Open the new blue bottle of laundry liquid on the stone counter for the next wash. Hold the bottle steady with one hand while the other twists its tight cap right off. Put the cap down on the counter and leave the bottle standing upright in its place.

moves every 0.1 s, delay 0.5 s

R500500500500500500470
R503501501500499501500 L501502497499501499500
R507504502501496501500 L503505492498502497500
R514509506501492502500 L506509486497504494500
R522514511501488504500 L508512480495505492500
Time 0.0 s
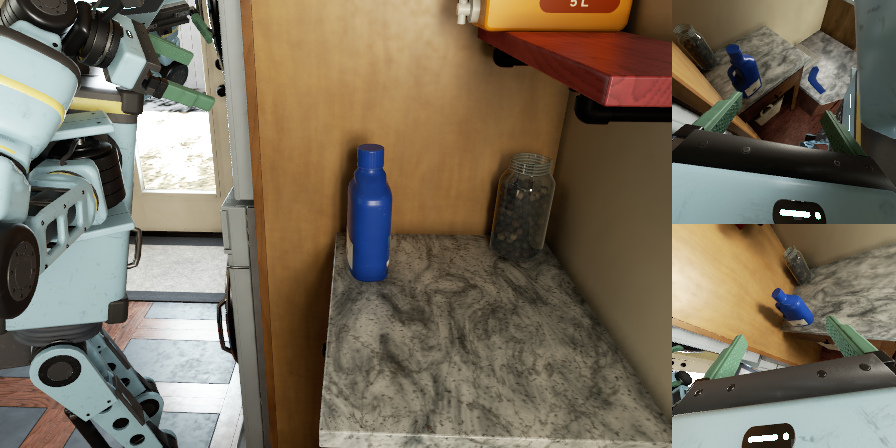C526 R450539445570545556540539417110e410568359 L419539540556558441421517441110e380564624

R529519517500487506500 L511516475493506490500
R534523523499486506500 L513520471492508487500
R535525528497488505500 L514522469491508487500
R535527532496491505500 L516523467490508487500
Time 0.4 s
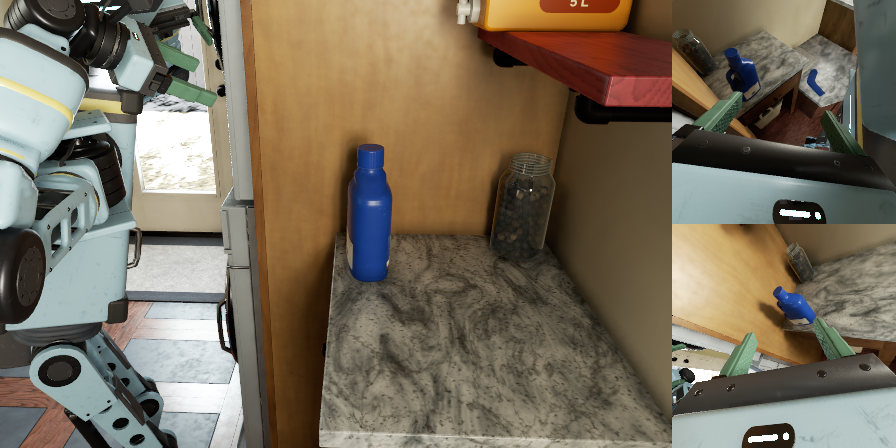C526 R452540445567545559544541420080e412570359 L420540538557555439420518443110e381566624

R533527534494494505500 L517523467489507487500
R532526536493497504500 L517525466489507487500
R530525538492500503500 L518525466489506487500
R528525539490501502500 L520527466488505488500
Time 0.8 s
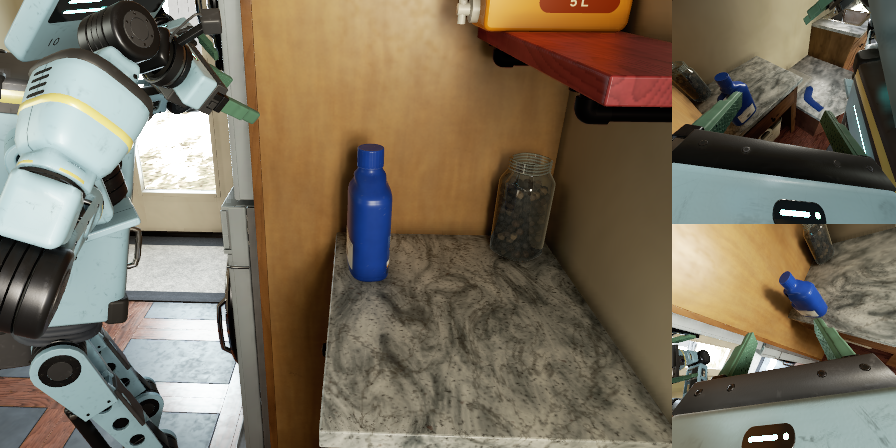C526 R465549454549551571555545430080e418573360 L425548526557538428418526449110e385579622

R527525540489503502500e563507549 L522528468488504489500
R527525541488505502500e557504556 L522529469488504490500
R526523541487507501500e550502560 L523530471489503491500
R525522540486508501500e542500562 L524532473489501493500
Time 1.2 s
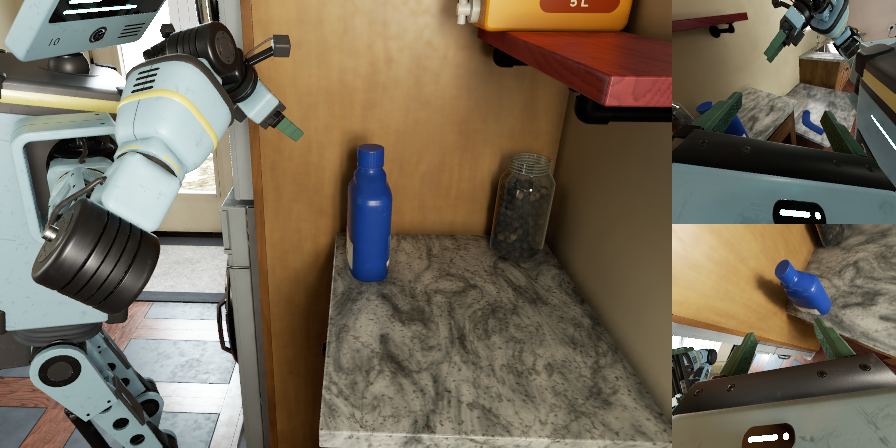C526 R479561469540560569558542430080e438569366 L432558511554514417419534453110e390601613

R523520538486508501500 L524533476489500495500
R521519535486508500500 L525534480489498497500
R519517532486508500500 L527538485490496500500
R517514528488508500500 L528541491491494503500
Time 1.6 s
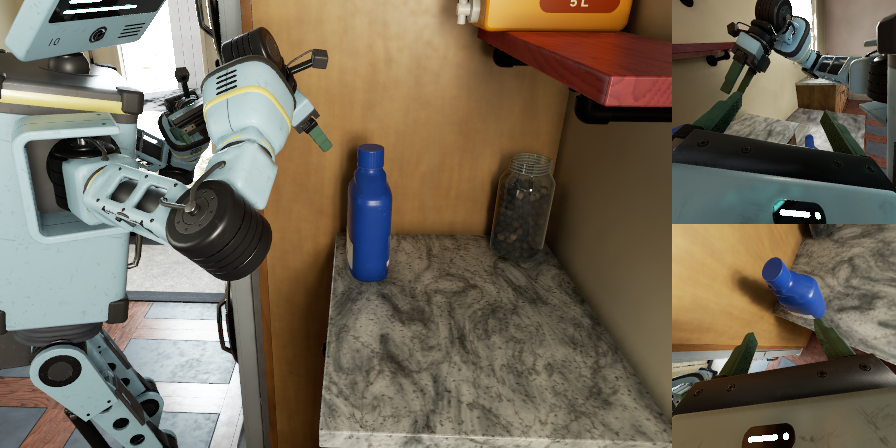C526 R491573487540573555553531421080e465572387 L441571497549490413422539452110e388625598

R513510521490507500500 L526540499494492507500
R508506513493505499500e504492522 L523540507497490511500
R504502506497502499500e501491509 L518536513499490514500e470528468
L514533517501490515500e470523468
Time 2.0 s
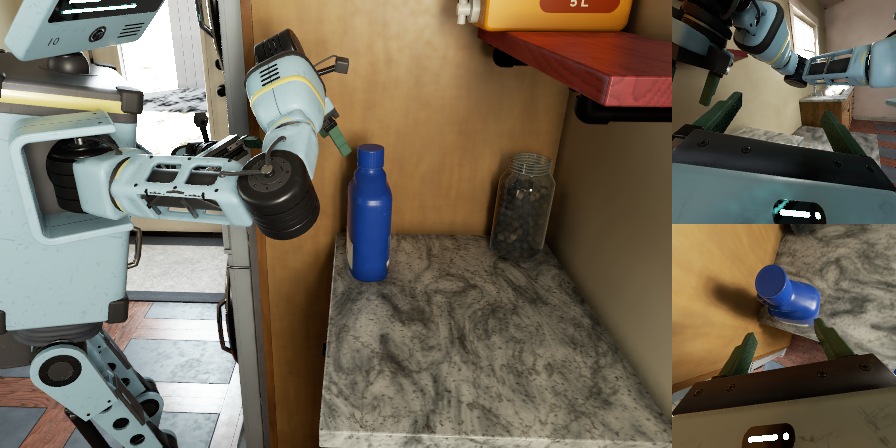C526 R501582503544583533544513411080e480571413 L452585487549473417425535444110e384636587

L513527519504490515500e475517470
R500501500500500500500 L512526520505491516500e482512474
L512524520505492516500e490508479
L513522519506493515500e498504484
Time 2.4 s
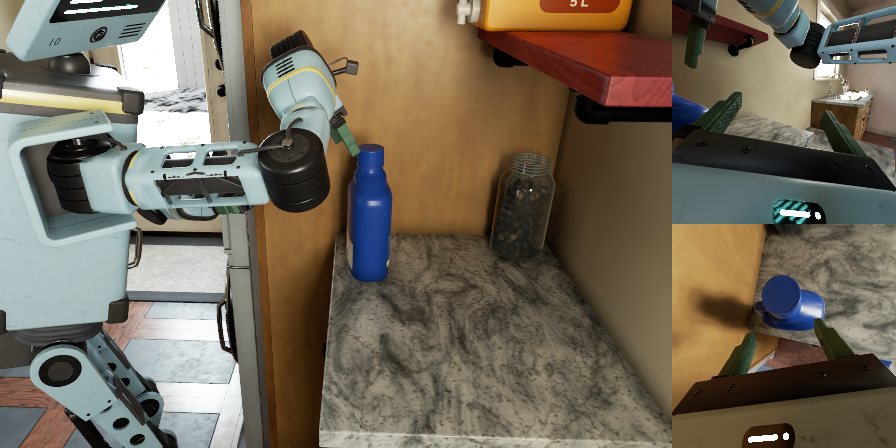C526 R506586511547587518536500407080e484568430 L463603487562473426429522432110e377645578

L512518515505495513500
L509511509503497509500
L505506505502498505500
hold
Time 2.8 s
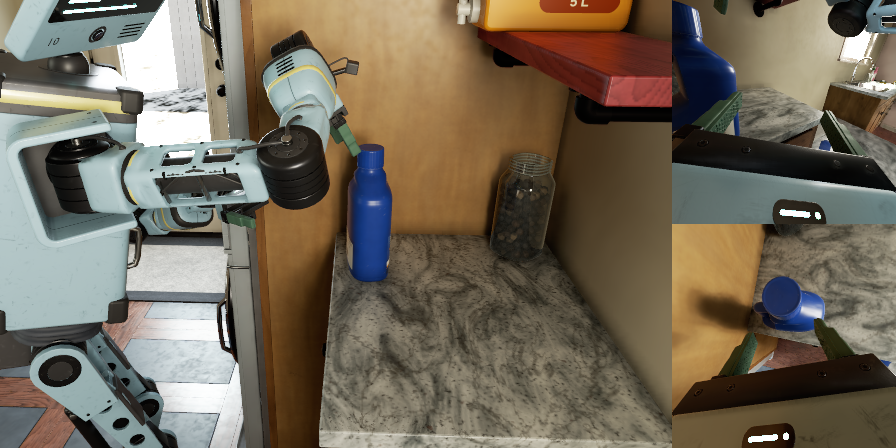C526 R506586511547587518535500406080e484567430 L469615495576493435436510424110e367653566

L500500500
hold
hold
R502501501
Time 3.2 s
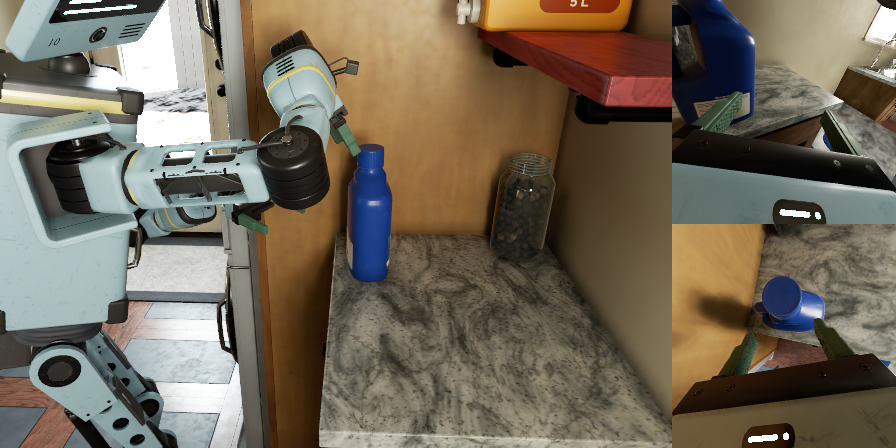C526 R506586511547587518536500407080e484567430 L473622501580510440440504420110e367654561

R505503502
R509506503
R513508504
R516510505
R518510506
R518510505
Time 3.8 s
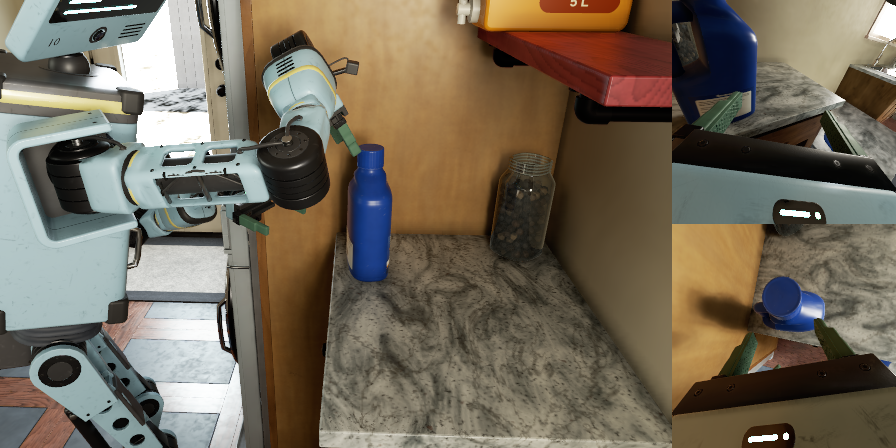C526 R507586511547587518535500407080e484567431 L474622501580511441440504420110e367654561

R517510505
R514508504
R510505503
R505503502
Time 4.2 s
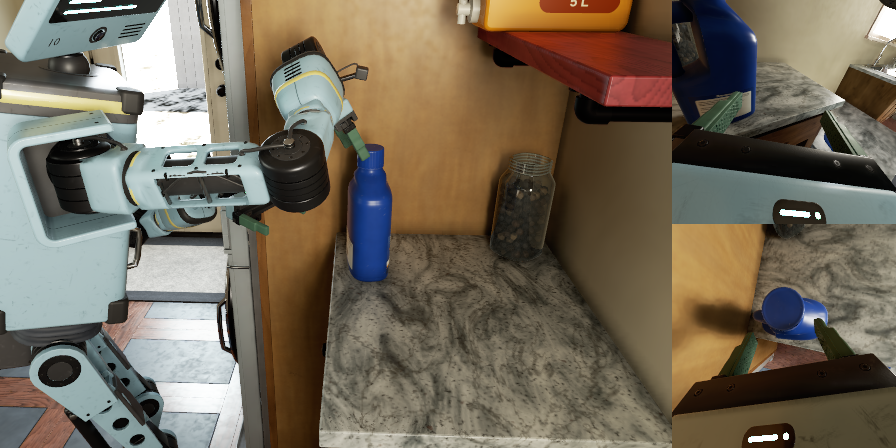C526 R512589513547587518536500407080e485569432 L474622501580511441440504420110e367654561

hold
hold
R500499500500500500460
R500500500500500500460
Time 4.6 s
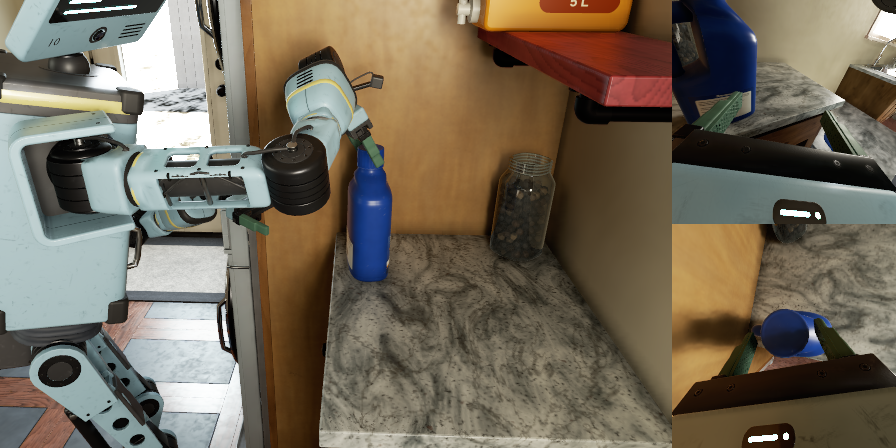C526 R519594515547587518536500407080e485571433 L474622501580511441440504420110e367654561

R500500500500500500460
R500500500500500500460
R500500502500500500490
R499499502500500500490 L500500500
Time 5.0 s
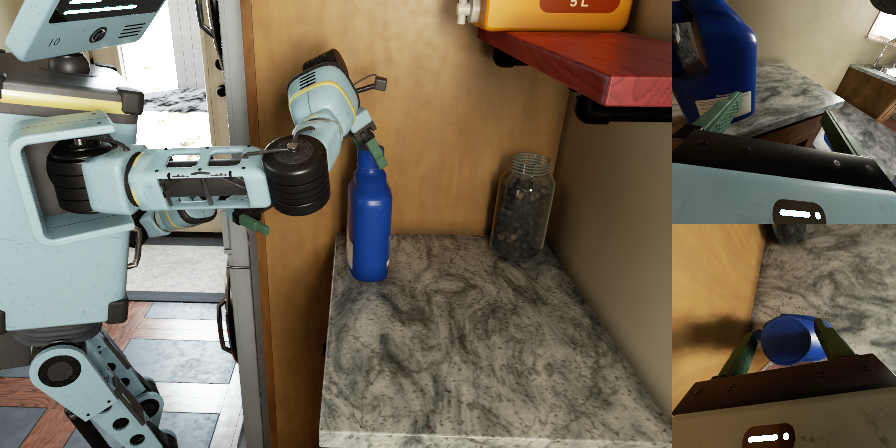C526 R521594516547587518536500407080e485571434 L474622501580511441440504420110e367654561

R499497502500500500490
R499494501
R499490501
R499487501
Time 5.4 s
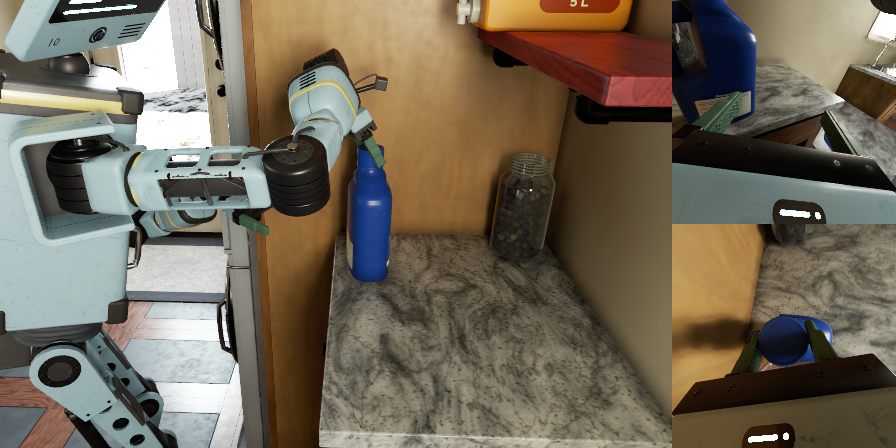C526 R521594515547587518535500406057e485571434 L474622501580511441440504420110e367654561

R499485500
hold
R497489499
hold
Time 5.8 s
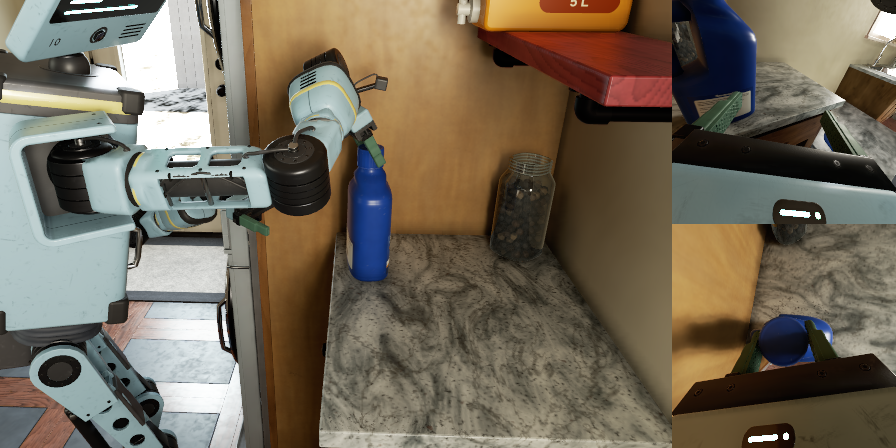C526 R521594515547587517535500406056e485571434 L474622501580511441440504420110e367654560

hold
hold
hold
hold
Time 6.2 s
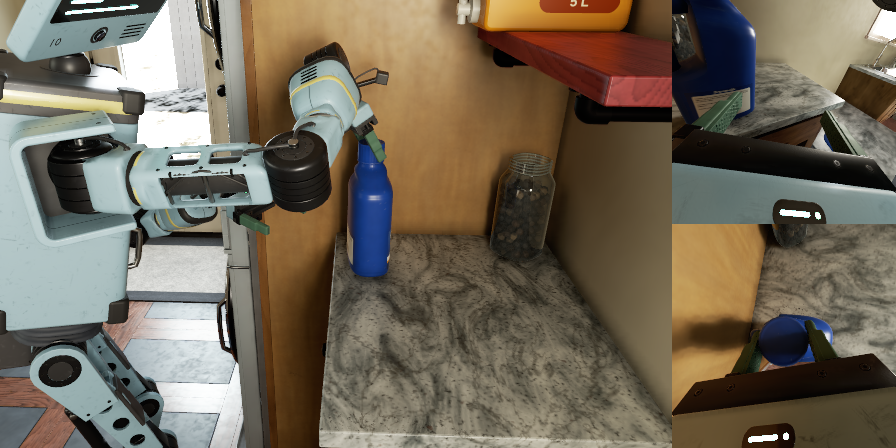C526 R521591516547587517535500406056e485570435 L474622501580511441440504420110e368654560

R497495499
hold
hold
hold
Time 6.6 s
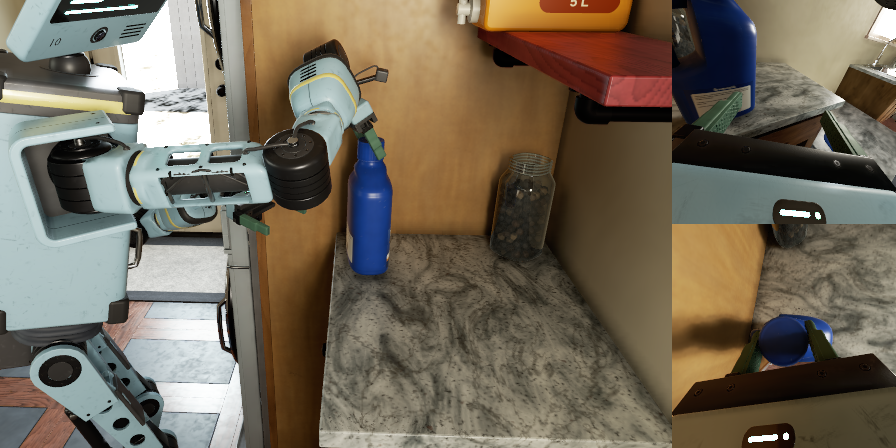C526 R521590516547587517535500406056e485569435 L474622501580511441440504420110e367654560

R497495497500498500500
R496495493500497499500
R495496486500494499500
R493496481500490500500
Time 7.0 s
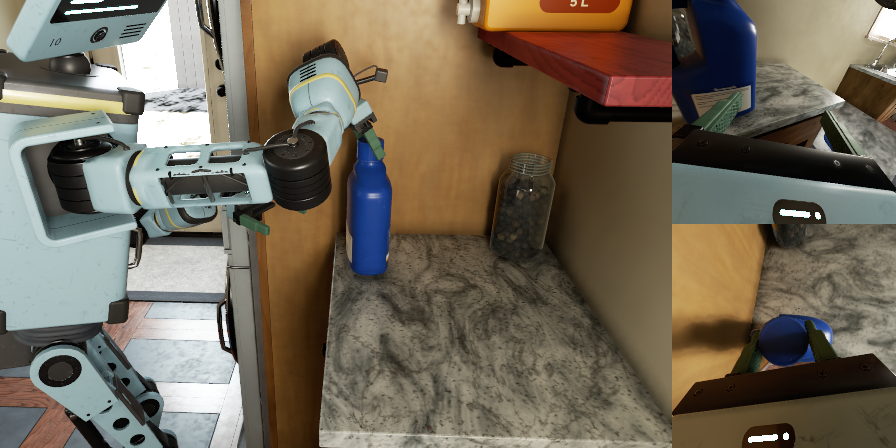C526 R521590515547587517535500406056e485569435 L474622501580511441440504420110e367654560

R492496478500486500500
R492495478499484500500
R492495479500484500500
R492495480500483500500
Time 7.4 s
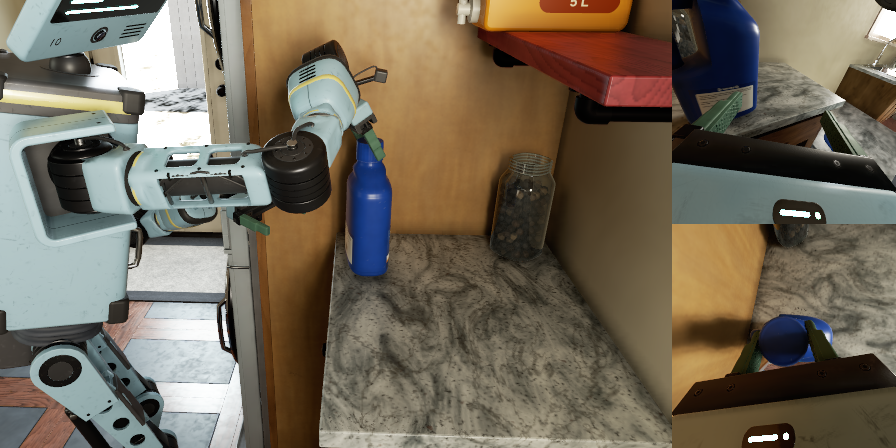C526 R520590514546587519537500407056e485570433 L474622501580511441440504420110e367654560

R492495481500483500500
R493495481500484499500
R492495480500483499500
R491495479500483500500
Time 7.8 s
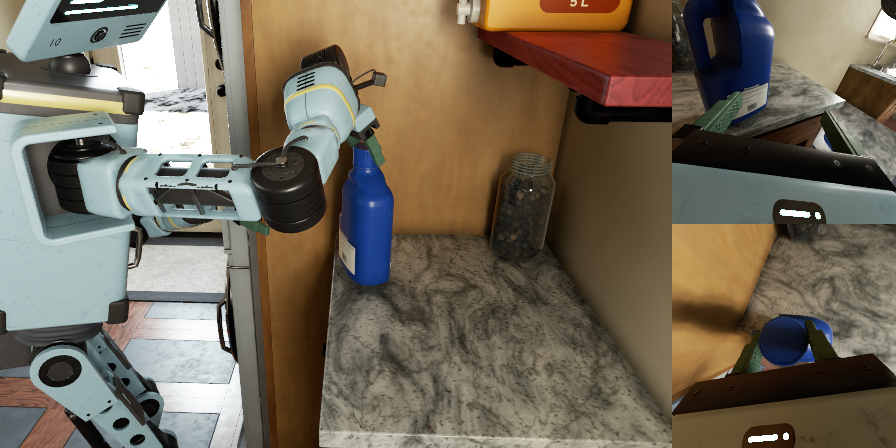C526 R518590504541587528557500418056e483572421 L474622501580511441440504420110e367654561

R491495477500484500500e487499475
R491496475500484500500e485499474
R492497477500488500500e487500478
R494500482500493500500e489501482
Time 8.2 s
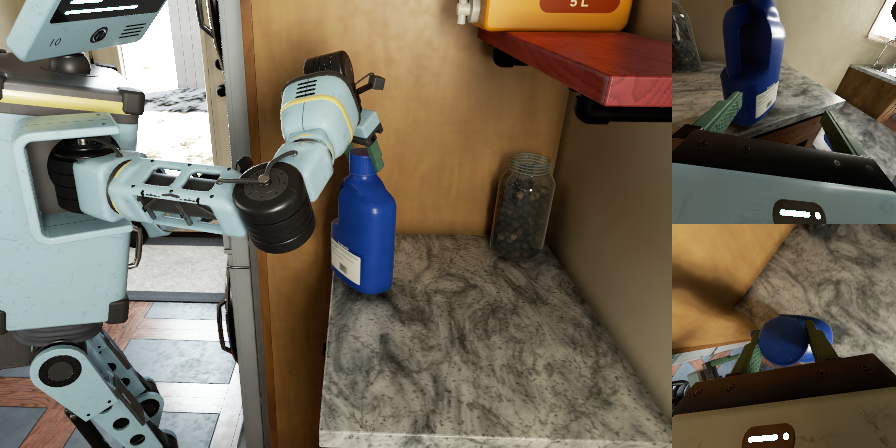C526 R515591497534587537574500433056e479574409 L474622501580511441440504420110e367654561

R496504490500497500500e492502488
R498502496
R499502499
R499503499
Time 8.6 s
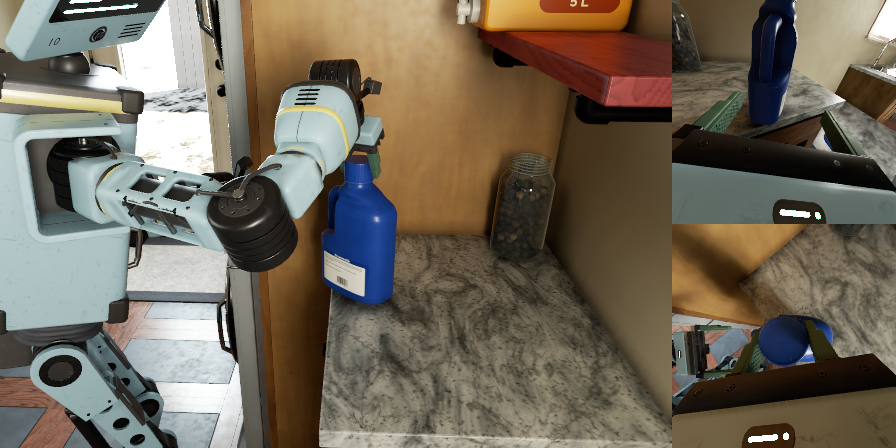C526 R512591486522587545590500456056e473575398 L474622501580511441440504420110e367653561

R498501499
hold
R498501500500500500500
hold
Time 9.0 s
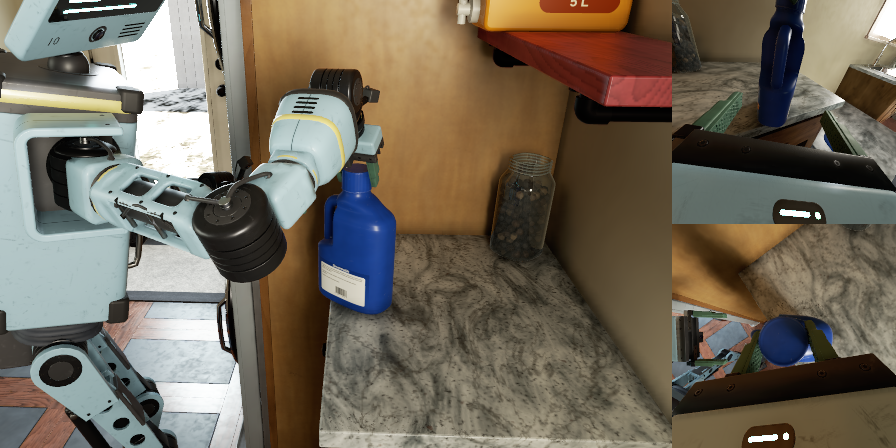C526 R511594482520587545592500460056e470575393 L474622501580511441440504420110e367653561

hold
hold
Le505498512
Le509494523
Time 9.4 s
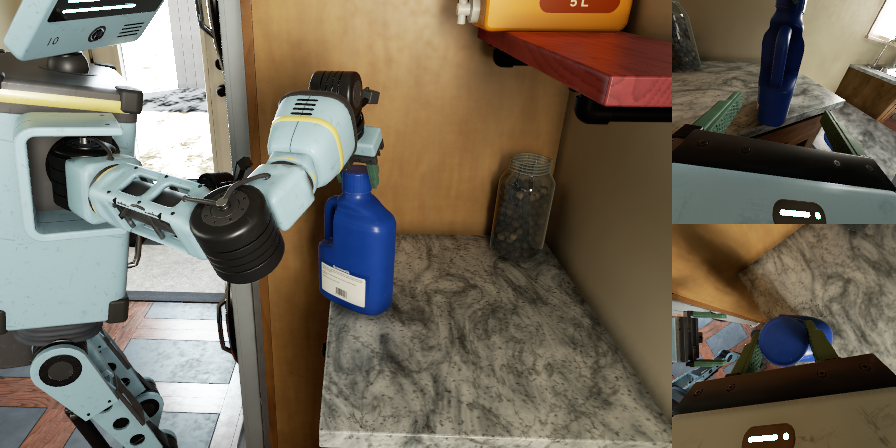C526 R511594482520586546592500460056e469575392 L474622501580511441440504420110e367653561

L500499501e509492526
Le510490525
L502501499
L506502498501500501500e509495506
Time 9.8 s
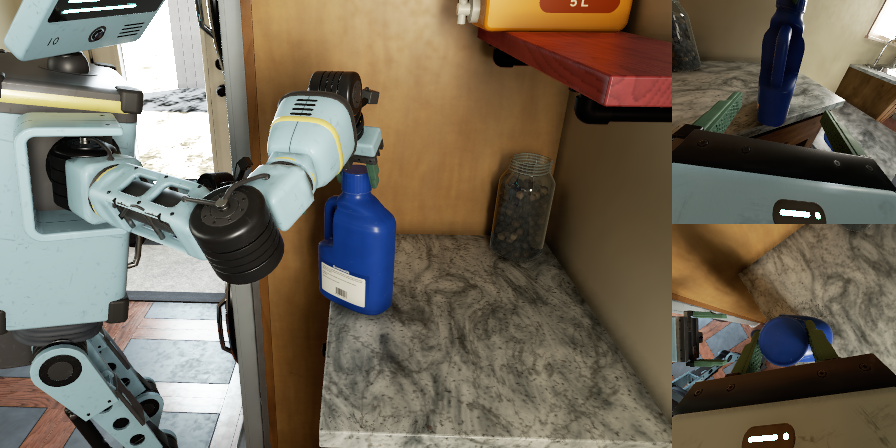C526 R511594482520586546592500460056e469575392 L474622501580511441440504420110e367653561

L512504495501501503500
L519509493502501505500
L524511490502501506500
L527511489502501506500
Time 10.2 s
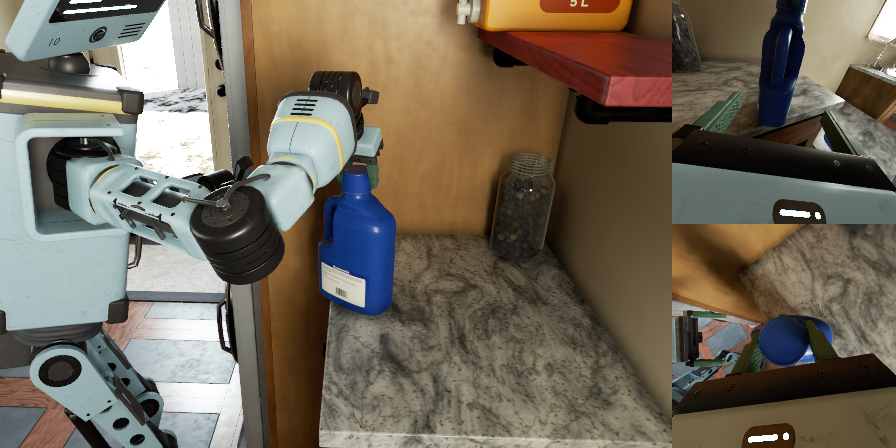C526 R511594482520586546592500460056e469576392 L474622501580511441440504420110e371650571

L527511488502501506500
L525510487502500505500
L523509486502500503500
L521508485
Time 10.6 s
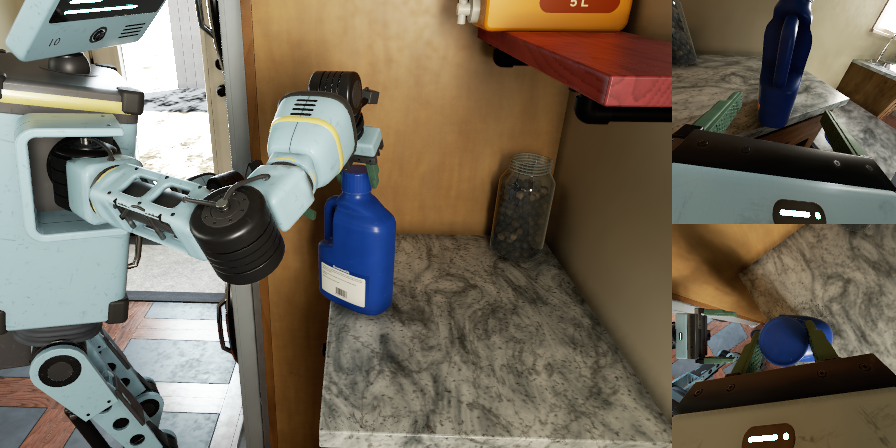C526 R511594482520586546592500460056e469576392 L479625499579516440439503421110e377648572

L520506486e517488490
L519506486e517487491
L519506486
L518506485
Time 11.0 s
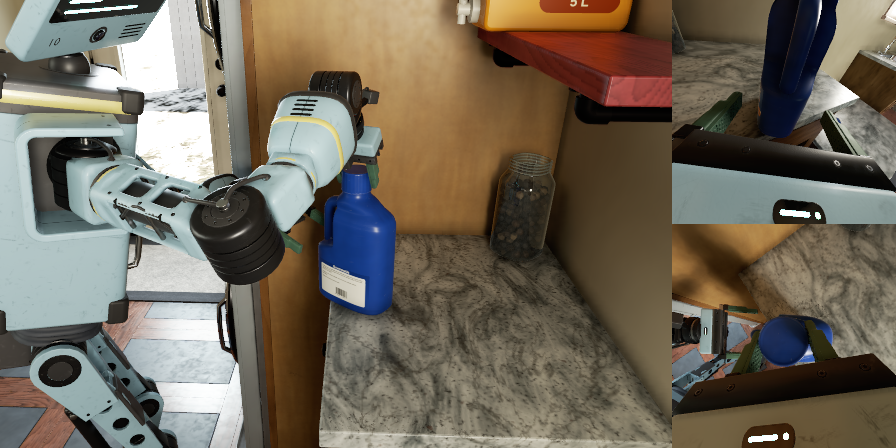C526 R511594482520586546592500460056e469576392 L492630493576525440438500421110e388642566

L515505487
L510503492
L506502496
hold
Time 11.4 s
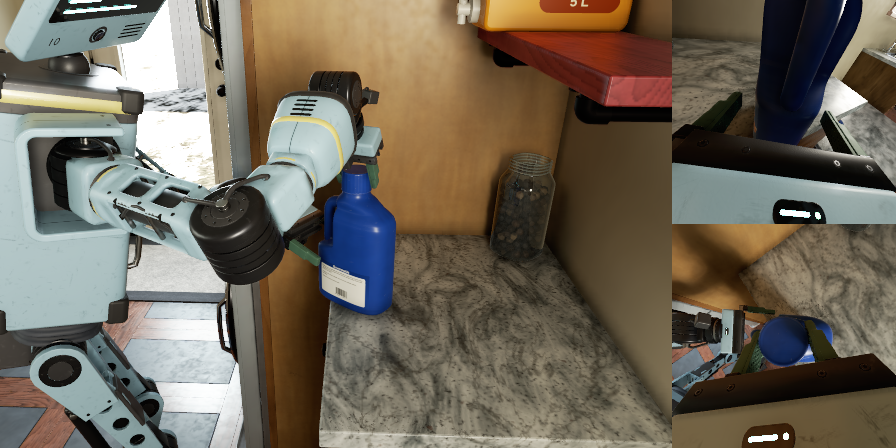C526 R511594482520586546592500460056e469576392 L501633486576526440438500422110e395637561

hold
hold
hold
R499503501500499500534 L499499500500500501460
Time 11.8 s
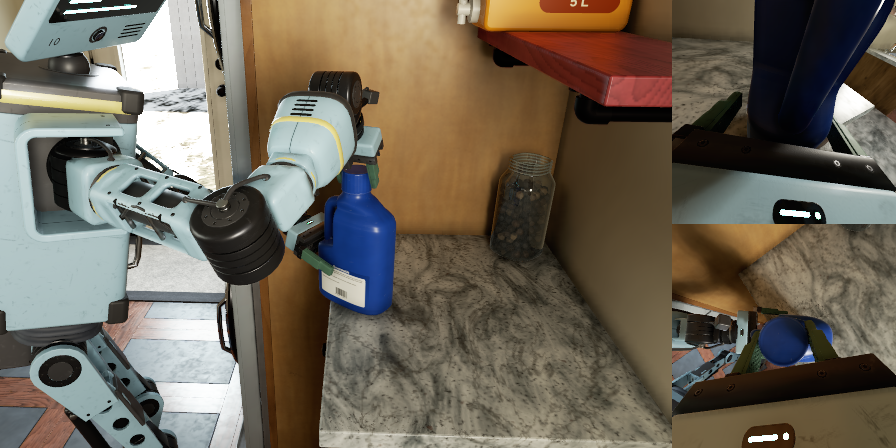C526 R511594482520586546592500460056e469576392 L507636481576526440438500422110e400633556

R499500500499500500500 L499499500500500501460
R499498498497501502500 L500499500500500500460
R500499498495503504500 L501500502500500499460
R501501499492508508500 L501500501500500499490
R500500499490514511500 L501500501500500500490
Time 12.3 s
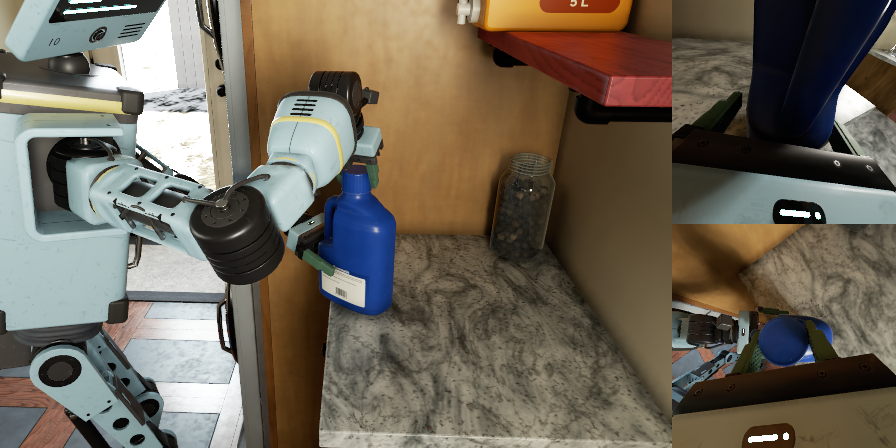C526 R511594482520586546592500460059e469576392 L508636481576526440438500422110e401632555

R499499498488521513500 L501500501500500500490
R499499498487527514500
R499500498488531514500e512489525
R499501498489534512500e507483518
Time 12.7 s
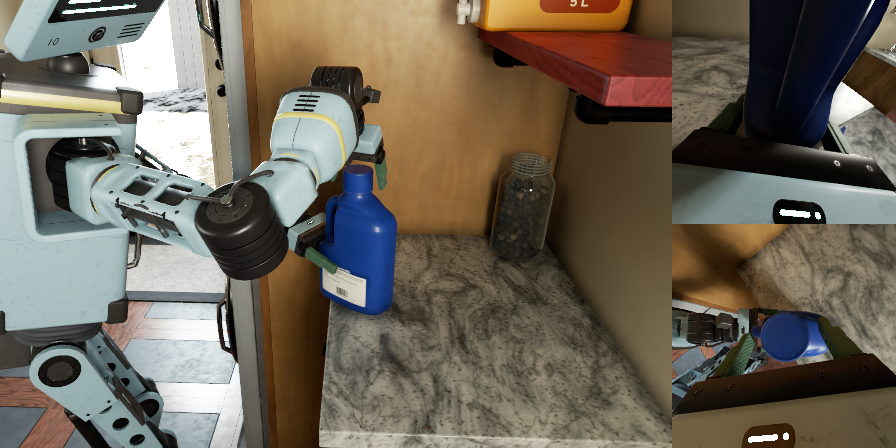C526 R510594481518590541590502457090e471575394 L507635481575526440438500422090e401632555

R500500498491536509500e504479513
R500500499493536507500e501478509
R500502499494537505500e500483506
R500501499496537503500
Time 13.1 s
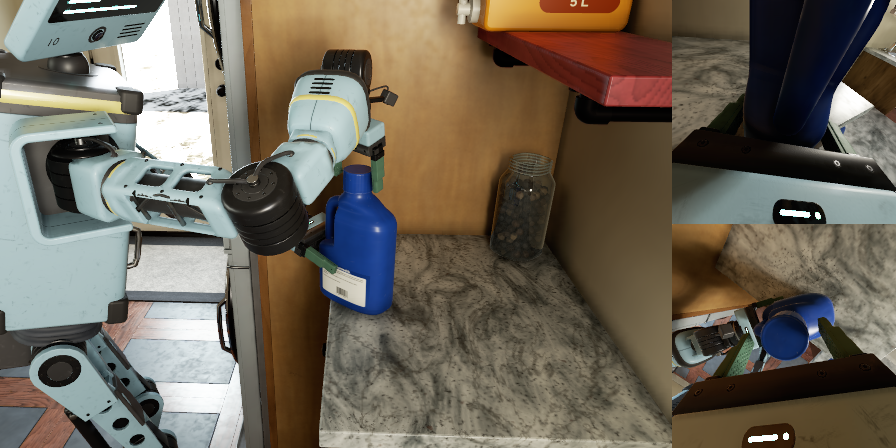C526 R510593481510597522573508432090e477572405 L507635481575526440438500422090e401632555

R500503500498538502500 L501500501
R500501500499538500500
R500502500499538500500
R500502500500538500500
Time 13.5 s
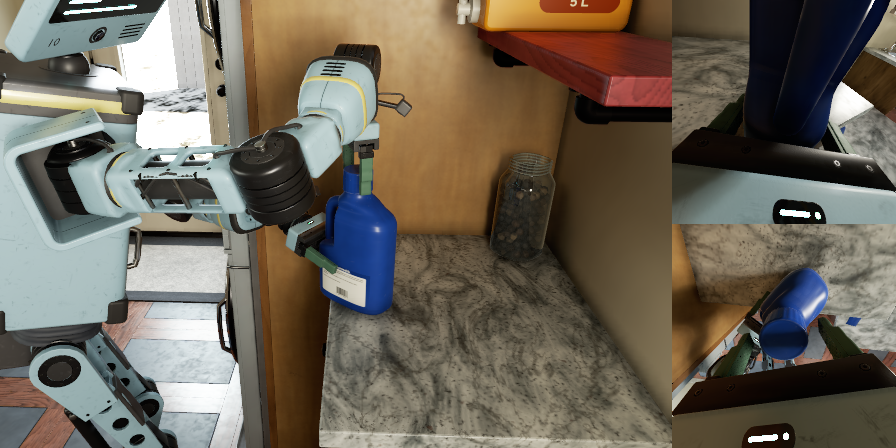C526 R510594480501600504520503402090e479564411 L507635481575526440437500422089e401632556

R500502501501538500500
R500501500500538500500e499496500
R500501500500538501500
R501500501500536500500
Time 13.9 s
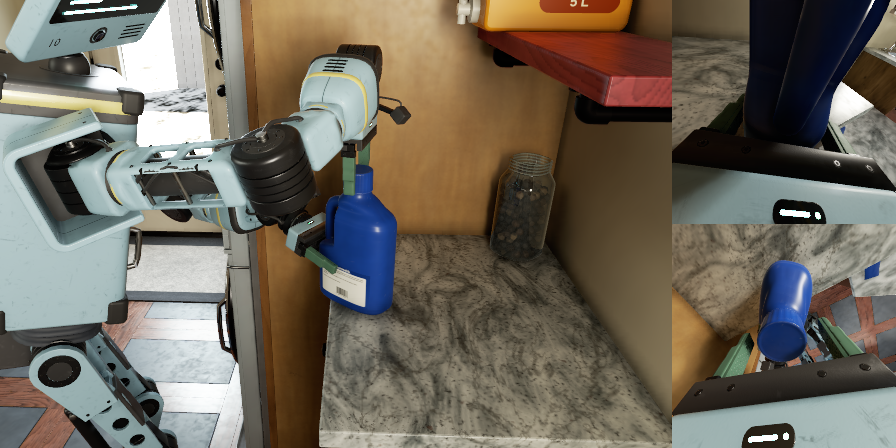C526 R510595480500600500463500407090e479562413 L507635481575526440437500422089e401633556

R501502500500530500500
R500500500500523500500
R500500500500516500500
R500500501500510500500
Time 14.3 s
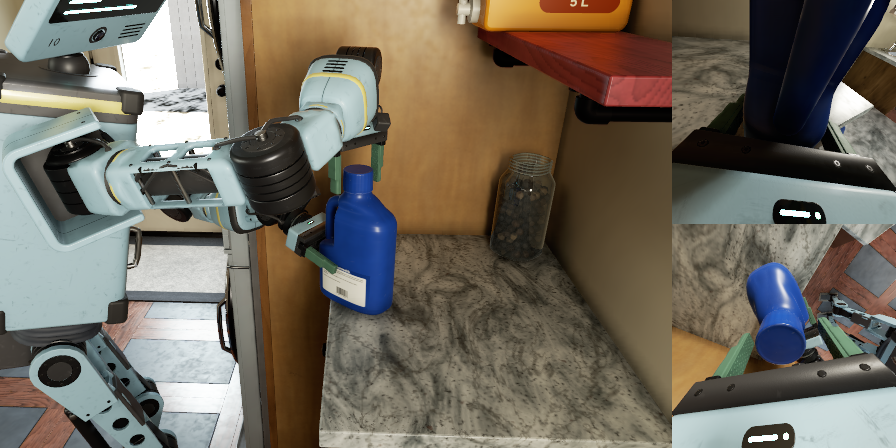C526 R510595480500600500418500442090e479561412 L507635481575526440437500422089e401632556

hold
R500500500500501500500
hold
hold
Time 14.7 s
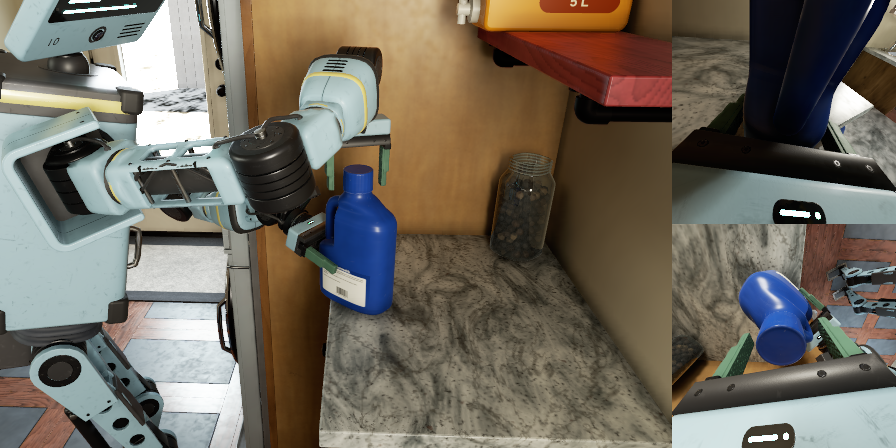C526 R510595480500600500402500481090e479561412 L507635481575526440437500422089e401632556

hold
hold
R501500500
R502500500
hold
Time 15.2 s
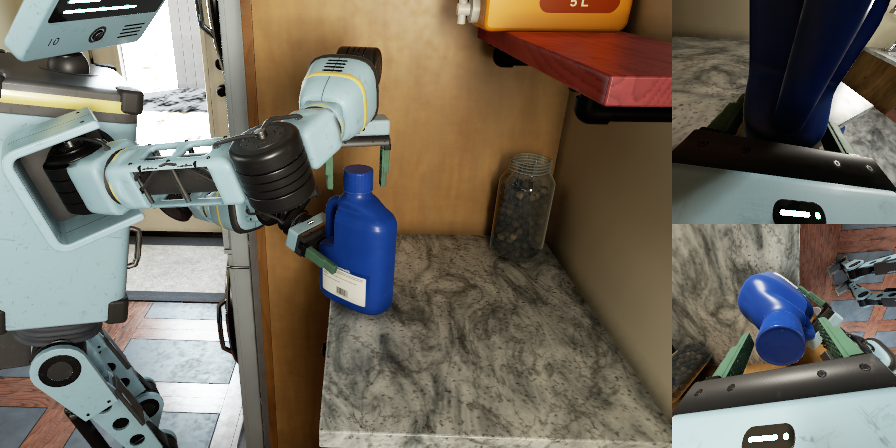C526 R510596480500600500401500487090e479561412 L507635481575526440437500422089e401632556

hold
hold
R502499501
R504498500
R503498500
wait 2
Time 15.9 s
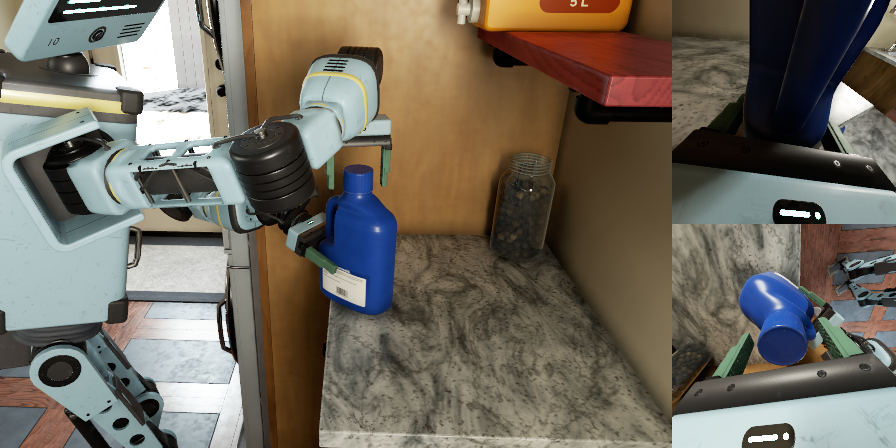C526 R510595480500600500401500487090e479561413 L507635481575526440437500422089e401632556

R501500500500500500460
R501500500500500500460
R500500500500500500460
R500500500500500500460
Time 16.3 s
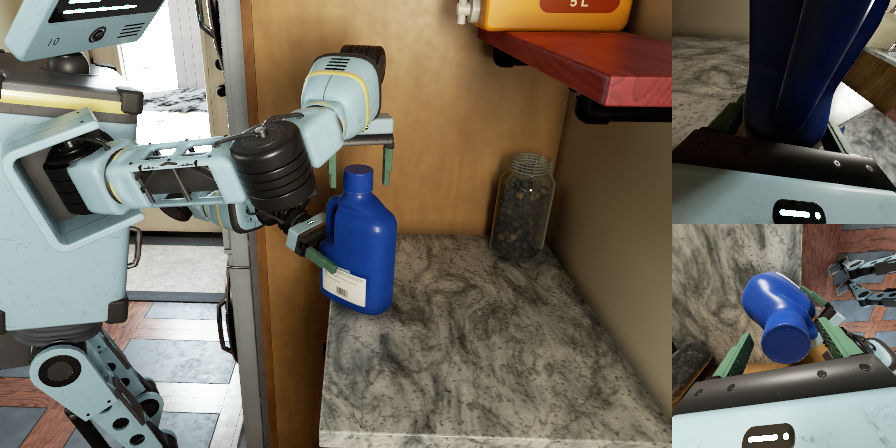C526 R511595480500600500401500487090e479560413 L507635481575526440437500422089e401632556

R501500500500500500460
R501500500500500500490 L500500501500499499500
R501500500500500500490
R501500500500496500490
R502500500500490500500
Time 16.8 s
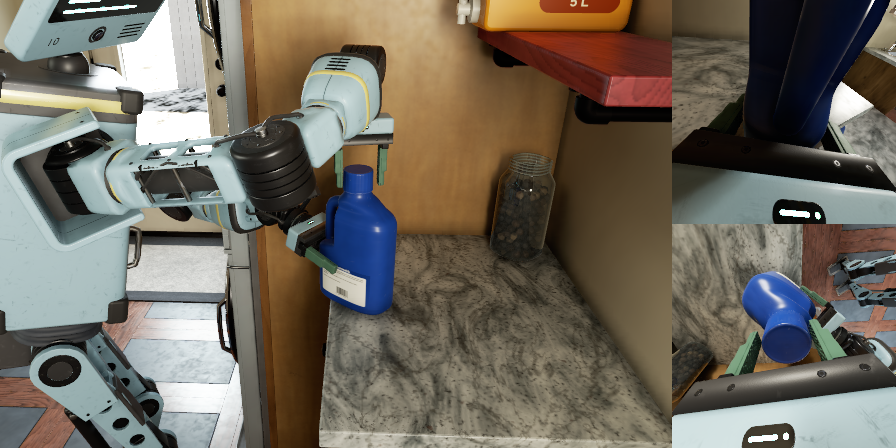C526 R511595480500600500401500487061e479560413 L507635481575526440437500422089e401632556

R501500500500480500500
R501500500500471500500
R501500500500461500500e499499498
R501500500500455500500
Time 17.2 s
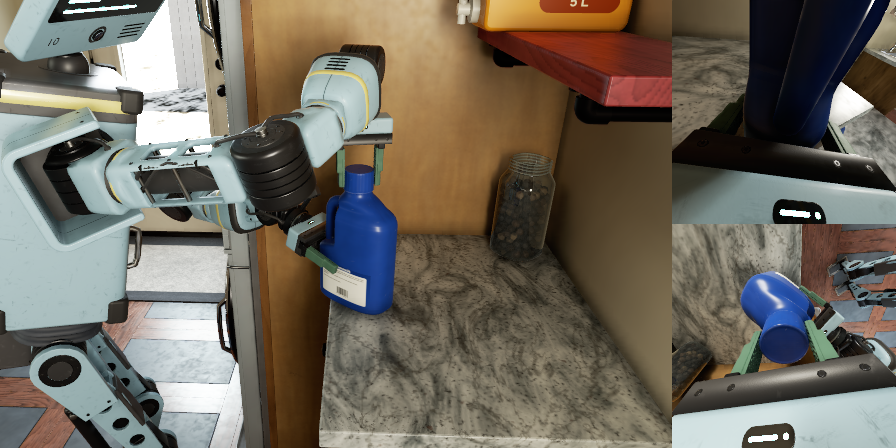C526 R511595480500600500401500486057e479560413 L507635481575526440438499422089e401632555

R501500500500452500500
R501500500500451500500
R501500500500451500500
R501500500500451499500
